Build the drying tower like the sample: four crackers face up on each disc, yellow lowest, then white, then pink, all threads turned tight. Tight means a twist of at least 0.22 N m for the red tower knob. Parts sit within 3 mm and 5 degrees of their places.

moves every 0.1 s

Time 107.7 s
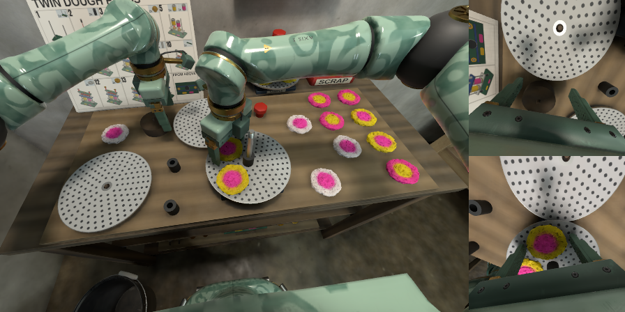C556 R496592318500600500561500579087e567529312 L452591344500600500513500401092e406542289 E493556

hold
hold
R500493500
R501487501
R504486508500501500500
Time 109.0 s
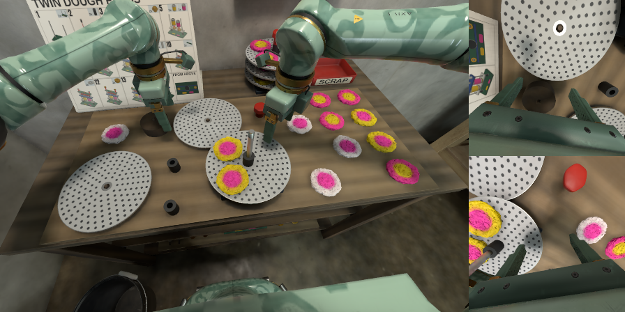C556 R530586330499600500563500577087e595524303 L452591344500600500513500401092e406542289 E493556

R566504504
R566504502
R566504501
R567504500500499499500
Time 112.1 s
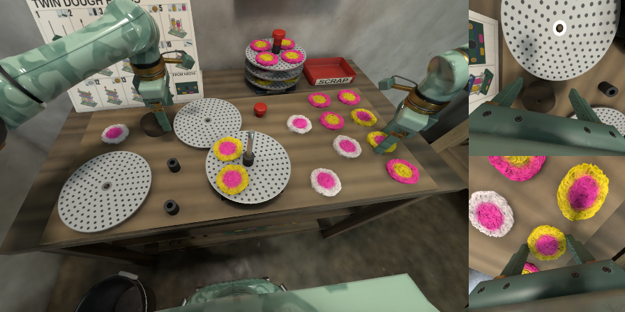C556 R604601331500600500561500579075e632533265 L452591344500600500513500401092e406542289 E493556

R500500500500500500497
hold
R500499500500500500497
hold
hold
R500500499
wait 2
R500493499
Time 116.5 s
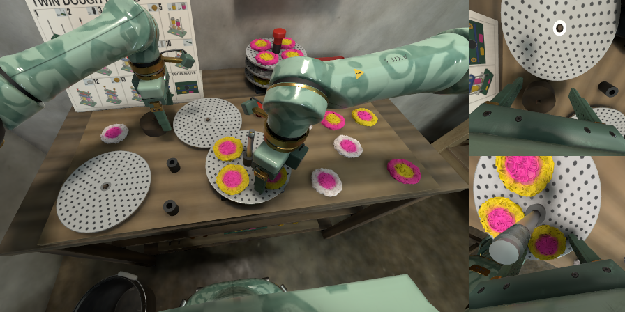C556 R520591299500600500561500579084e591529305 L452590344500600500513500401092e406542289 E493556

hold
R500499500
R500493500
R502488501500501500500
R512486508500506500500
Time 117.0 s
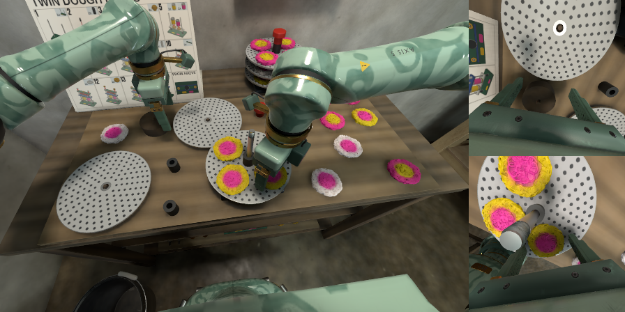C556 R520588300500600500562500578084e592527305 L452590344500600500513500401092e406542289 E493556

R526489516500512500500
R540493526500518500500
R549496532500523500500
R553499535500528500500
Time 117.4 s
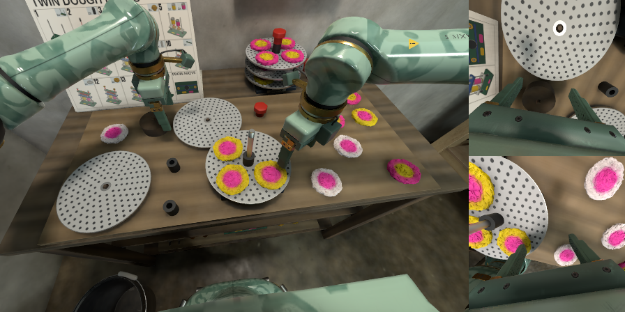C556 R537585311499600500581501558084e606526297 L452590344500600500513500401092e406542289 E493556

R555501536500531499500
R556503537500534499500
R555504537501535499503
R555505537501536499500e516501481
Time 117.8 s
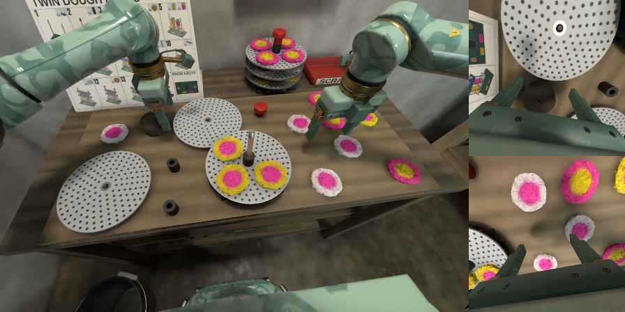C556 R561587327499600500599501513087e618529285 L452590344500600500513500401092e406542289 E493556

R555506537501536499500
R555506538501534499500
R555507538500532499500
R555506538500530499500
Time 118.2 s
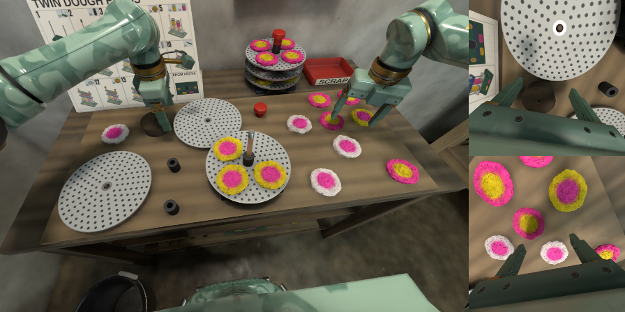C556 R584590342500600499594500465087e622530281 L452591344500600500513500401092e406542289 E493556

R552506536501527499500
R544505530501522499500
R534504523501517499500
R519502514501509499500
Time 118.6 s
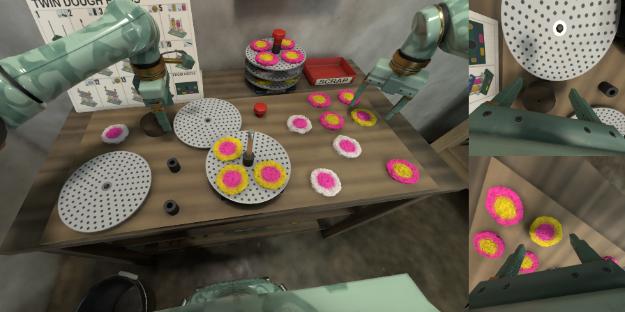C556 R601592354500600500580500439087e620532284 L452591344500600500513500401092e406542289 E493556

R507500505
hold
hold
hold
hold
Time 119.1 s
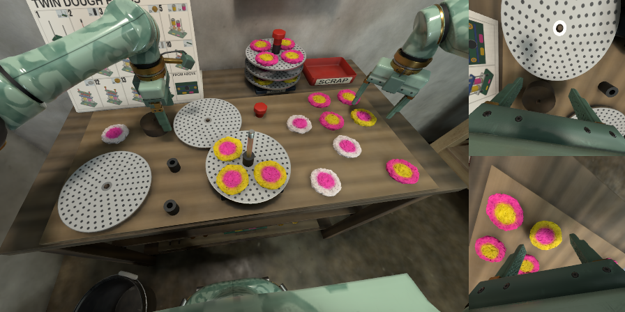C556 R601592354500600500579500439087e619532284 L452591344500600500513500401092e406542289 E493556

hold
R499509500500500500497
R498519501
R498522501
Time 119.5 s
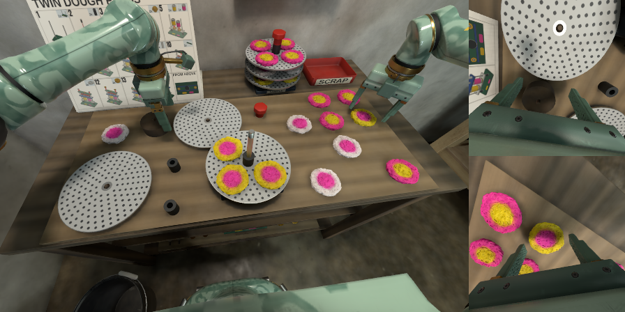C556 R601597355500600500579500439084e619534285 L452591344500600500513500401092e406542289 E493556

R499518500
R499510499
hold
hold
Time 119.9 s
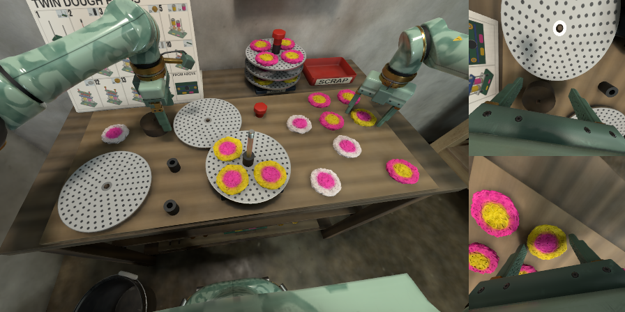C556 R601601355500600500579500439084e619536285 L452591344500600500513500401092e406542289 E493556

R500500500500500500497
hold
R500499499500500500497
R500499499
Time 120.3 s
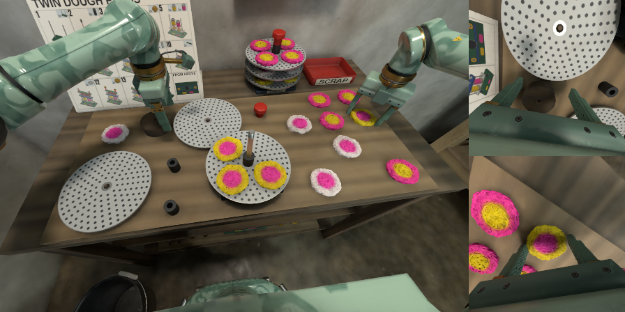C556 R601601355500600500579500439078e618536285 L452591344500600500513500401092e406542289 E493556

R500499499500500500497
hold
R500499500500500500497
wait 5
R500493499
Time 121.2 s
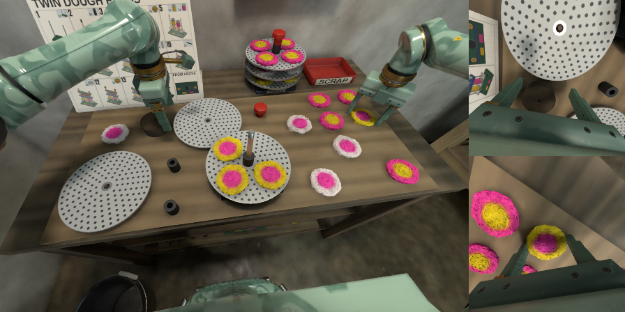C556 R601601355500600500579500439075e618536286 L452591344500600500513500401092e406542289 E493556

R498486498
R488482494
R475482489
R463483484
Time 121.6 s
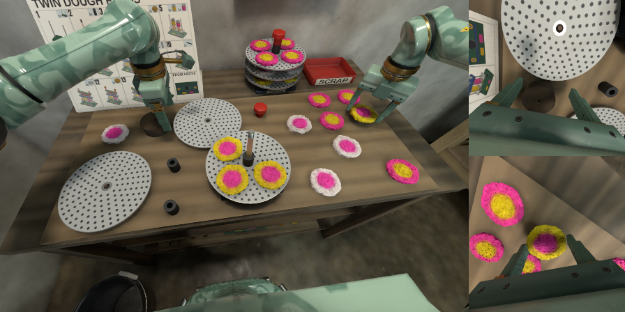C556 R596595353500600500579500439075e619533285 L452591344500600500513500401092e406542289 E493556

R454484480
R447485477
R442486476e492493509
R440488475
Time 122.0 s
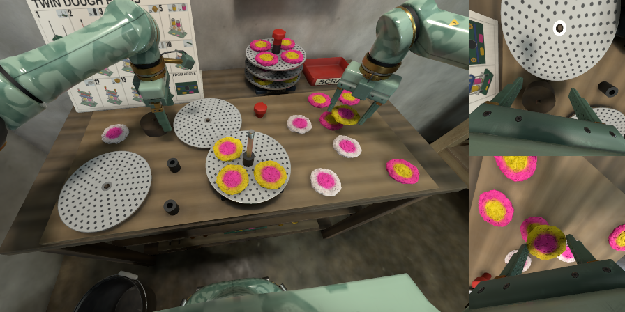C556 R575589344501600500579500439075e618531286 L452591344500600500513500401092e406542289 E493556

R438490474
R438491474
R438493474
R439495474
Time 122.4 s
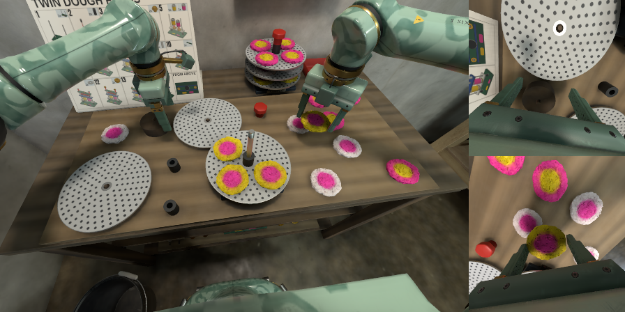C556 R549585334501600500579500439075e609530294 L452591344500600500513500401092e406542289 E493556

R440496474
R443498476
R449500479
R457504482
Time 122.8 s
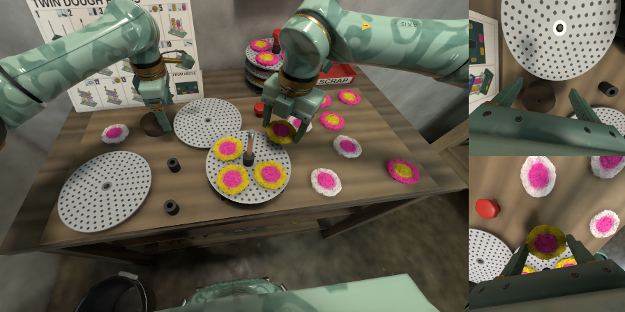C556 R528584325501600500579500439075e595531304 L452591344500600500513500401092e406542289 E493556

R466507485
R482511492
R494514497
R500509499
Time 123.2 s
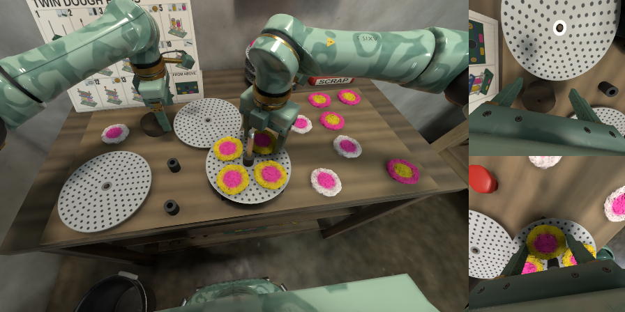C556 R516589320500600500579500439075e587534307 L452591344500600500513500401092e406542289 E493556

R500503499
hold
hold
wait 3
R500501500
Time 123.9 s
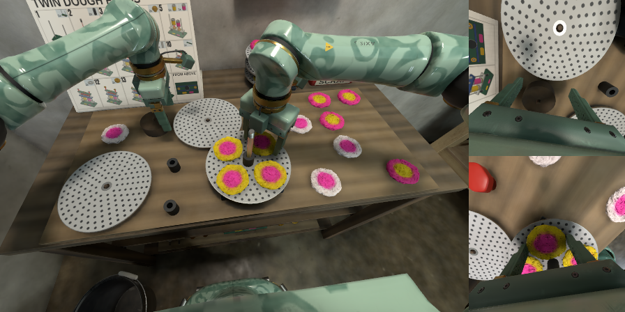C556 R516590320500600500579500439075e587535307 L452591344500600500513500401092e406542289 E493556

R500504500
R500505499
R500503499
R500501499
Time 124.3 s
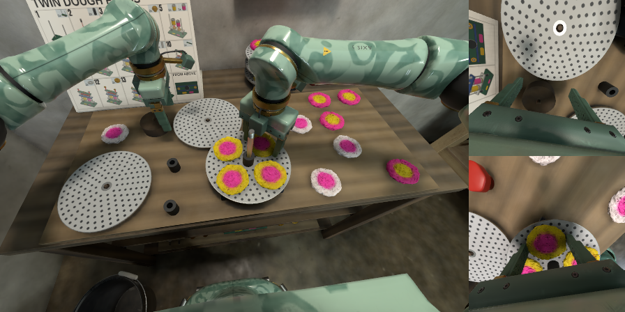C556 R516592320500600500579500439075e587536307 L452591344500600500513500401092e406542289 E493556

R500500499500500500512
hold
hold
hold
R501499500
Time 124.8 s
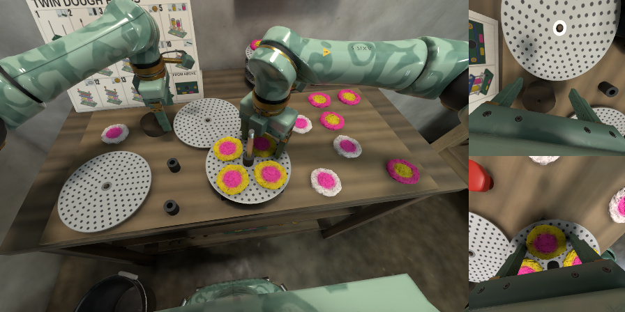C556 R516592320500600500579500439087e587536307 L452591344500600500513500401092e406542289 E493556

R501493500
R500487501501501500500
R497486508501507500500
R495488517500513500500
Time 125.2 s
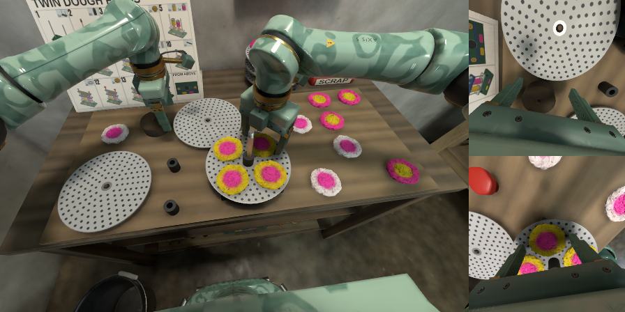C556 R516588322500600501577500436087e587534307 L452591344500600500513500401092e406542289 E493556

R492491526499518500500
R490494532500522500500
R488498536501526500500
R487501538501527500503
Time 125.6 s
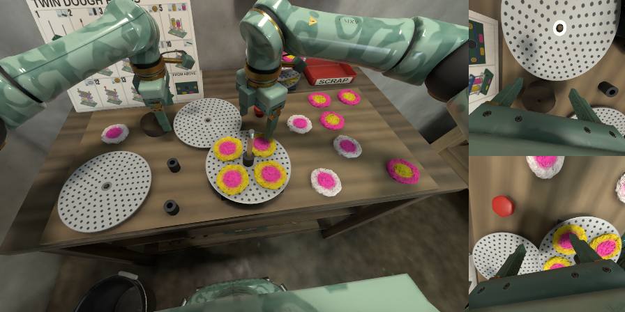C556 R512586334500600500554500416087e580533310 L452591344500600500513500401092e406542289 E493556

R487505538501526500500
R487509536501525500500
R489511530500521500500
R492510523501516500500
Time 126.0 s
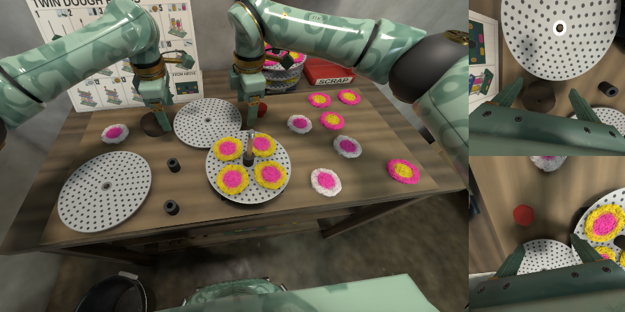C556 R507589349500600499521499402090e568536312 L452591344500600500513500401092e406542289 E493556

R496506513501510500500
hold
hold
hold
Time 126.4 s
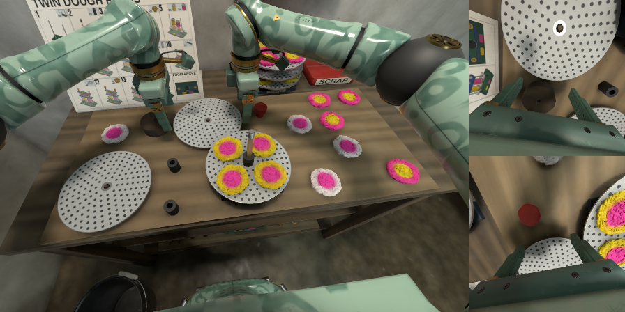C556 R506590352500600500512500401090e566537312 L452591344500600500513500401092e406542289 E493556

hold
hold
hold
R499506500 L500506500
R499513500 L500513500
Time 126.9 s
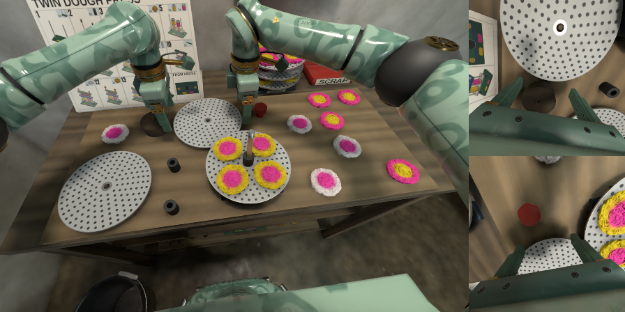C556 R506592353500600500513500401090e565537312 L452593345500600500513500401092e406543289 E493556

R498518499 L501518500500499500500
R498519499 L501519500
R498517499 L501517500
R498512500 L501512500
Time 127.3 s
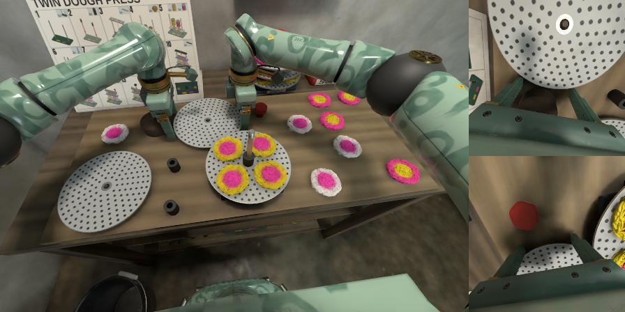C556 R505600353500600500513500401090e564542312 L453600345500600500514500401092e407547289 E493556

R497506499 L503507500
R497502499 L504502500
R496500499 L505500500
R495500499 L505499500
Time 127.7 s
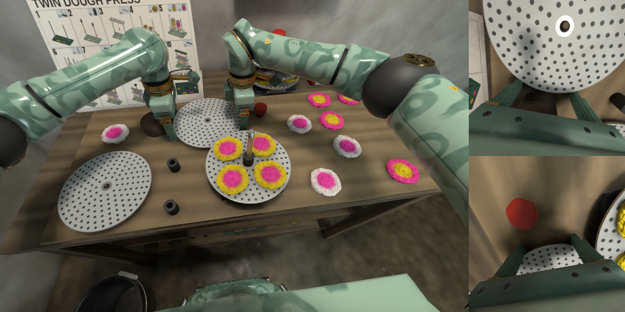C556 R504601353501600500513500401091e563543312 L454601345499600500513500401092e408549289 E493556

R494500498 L507499500
R493500498
L508500500
hold
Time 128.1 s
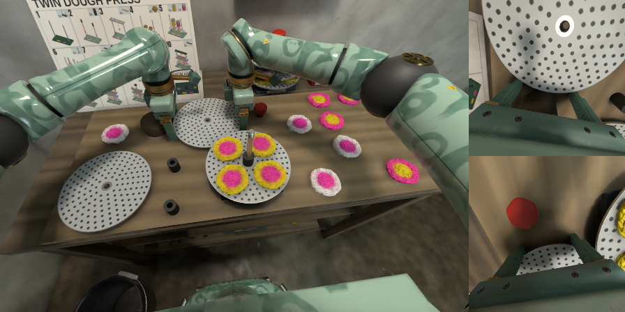C556 R504601353502600500513500401091e563543312 L454601345498600500513500401092e409548290 E493556

hold
R493497498 L508497500
R493494498 L508494500
R493491498 L508490500
R493489497 L508489499
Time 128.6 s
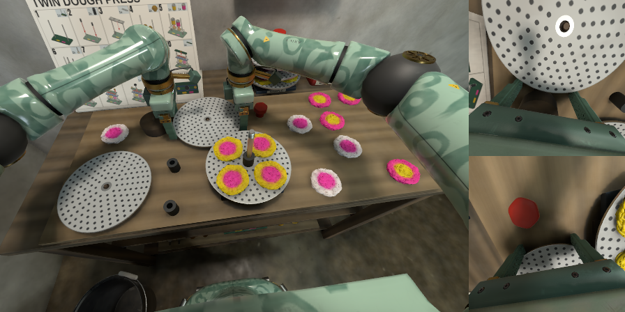C556 R504600353502600500513500401091e563542311 L454600345498600500513500401092e409547290 E493556

R492492500 L507492501
R491495503 L506496505
R490497506500500502500 L505497508
R489497506 L505497508
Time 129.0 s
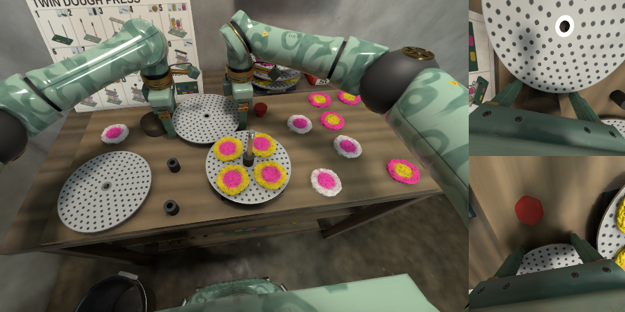C556 R504598355502600500513500401091e561541312 L453599347498600500513500401092e410547290 E493556

R490495504 L505495506
R491492502 L507492504
R494484498 L509484500
R496475494 L511475496
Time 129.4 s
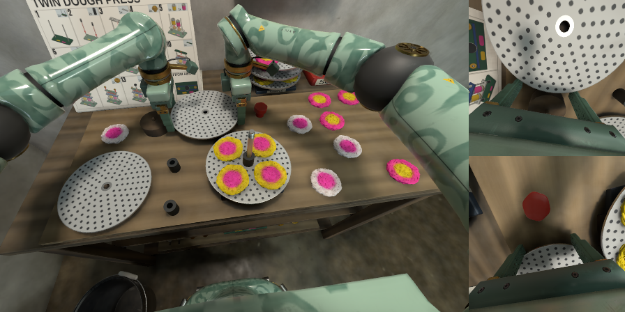C556 R503597357502600500513500401091e559539312 L452597349498600500513500401092e411545291 E493556

R499466488 L514466490
R503461483 L517461485
R506458478 L521458480
R509456473 L524456475
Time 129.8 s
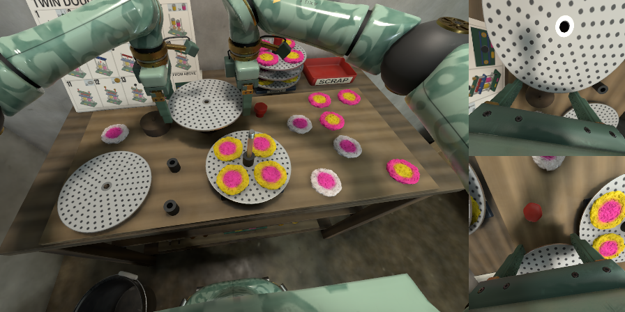C556 R506581352502600501513501401091e566531312 L456582344498600500513500401092e409536291 E493556

R512457468 L527458470
R515460464 L529460466
R517465460 L531465462
R519471458 L533470459
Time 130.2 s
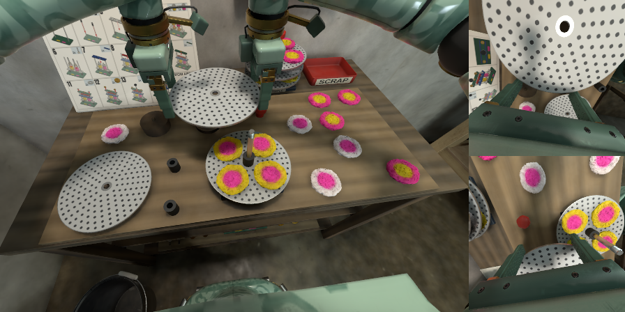C556 R515566339501600502513502401091e579522309 L464566331498600500513500401092e408523290 E493556

R521478456 L534479457e505482499
R522485455 L535485456
R521492456 L534492458
R518497460 L531497462
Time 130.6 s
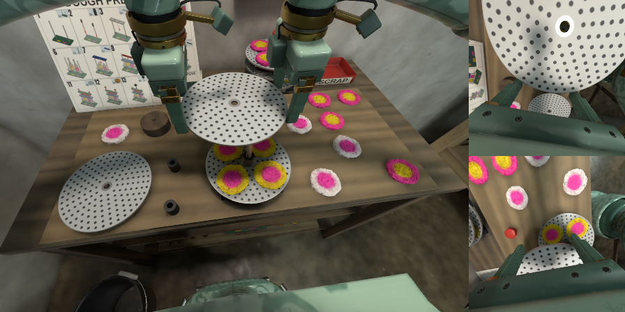C556 R525560322501600502513502401091e593521304 L475561315498600500513500401092e410516289 E493556

R514502466 L527502468
R510505474 L522505475
R503508484 L516508485
R498508492 L510508494
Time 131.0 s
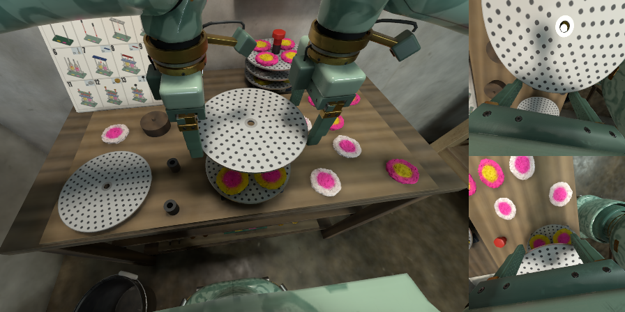C556 R532563312501600501513501401091e601523300 L482563305498600499513500401092e412515290 E493556

R494505497 L507505498
hold
hold
hold
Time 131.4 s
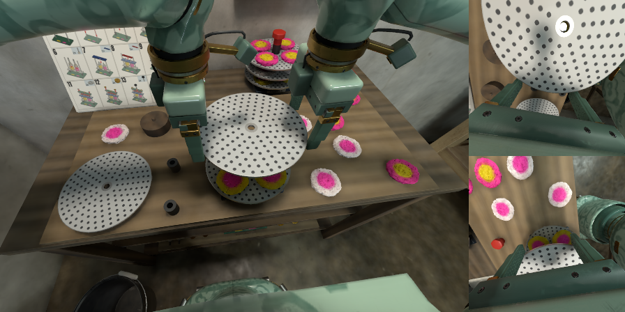C556 R532564312502600501513501401091e601524300 L482565304498600499513499401092e413516291 E493556

hold
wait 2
R495499498 L507499500
R495501498 L507501500
R495503499 L508502500
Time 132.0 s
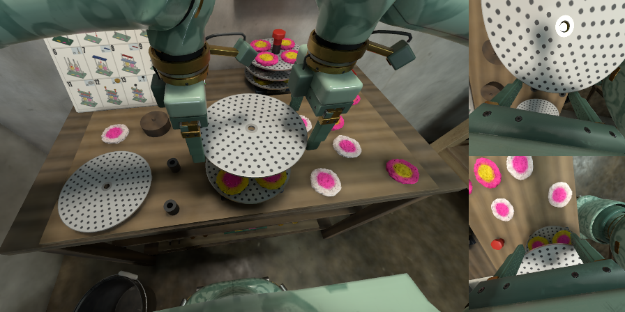C556 R532565312502600501513501401091e601525300 L482566304498600499513499401092e413517291 E493556

R495504499 L507503500
R495504498 L507503499
R494504498 L506504499
R494504498 L506504499
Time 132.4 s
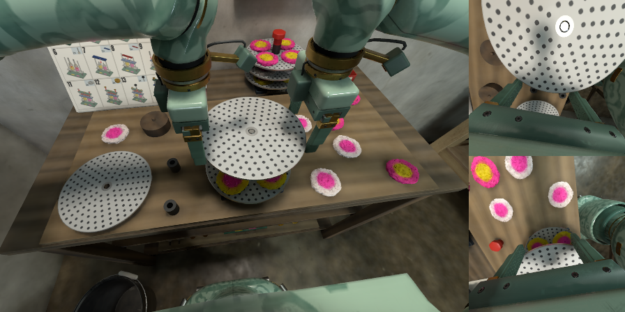C556 R532567312502600501513501401091e601526300 L482568304498600499513499401092e413518291 E493556

R494504498 L506504500
R495503498 L507503500
hold
R494499498
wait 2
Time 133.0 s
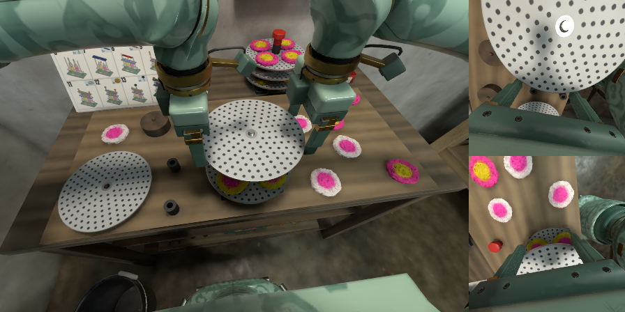C556 R532569312502600501513501401091e602527300 L482570304498600499513499401092e413519291 E493556

R494499498
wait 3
L506498499
R494499498
R494501498 L506500499
R494503498 L506502499e501508502
R494504498 L506503499
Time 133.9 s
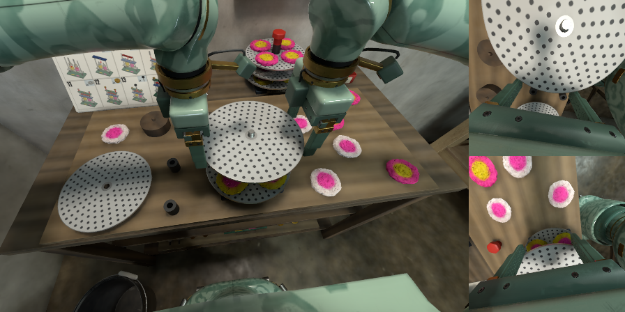C556 R532570312502600501513500401091e602528300 L482571304498600499513499401092e412520291 E493556

R494503498 L506503500
R494502498 L507502500
hold
hold
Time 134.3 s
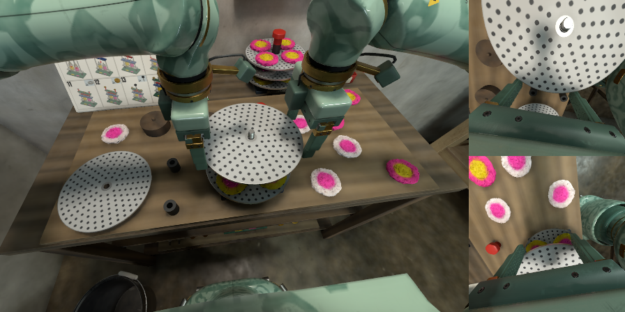C556 R532571312502600501513501401091e602529300 L482572304498600499513499401092e413522292 E493556

L506498499
hold
R494504498 L506504499
R494515498 L507515499
R494526498 L507525500
